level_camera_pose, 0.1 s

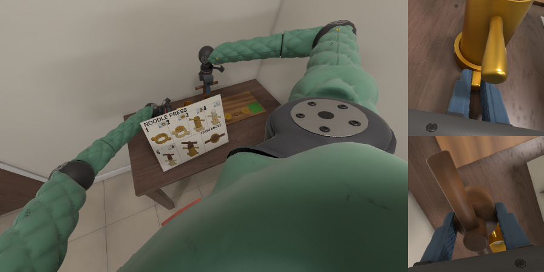R 17 607 753, 1 100 0, 27 0 -96, 47. L -153 766 678, 76 56 32, 39 0 -92, 14. Base. Head -43 56. Camera 784, 0 84 55, 100 0 0
R504652438501600500527500404047 L462692419576556532539500408014 B500500500 E500500

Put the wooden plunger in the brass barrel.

R492649433500600500527500404039 L462692419576556532539500408000
